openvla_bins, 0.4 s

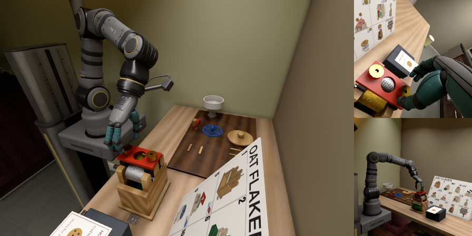R -120 58 405, 2 86 51, -47 46 -75, 44, tips 13 11 104, 17 68 105, 4 67 105. Base. Camera 453, -2 -86 -51

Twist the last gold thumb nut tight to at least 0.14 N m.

126 138 135 128 128 128 141 128 128 128 128 128 128 128 128 128 128 128 128
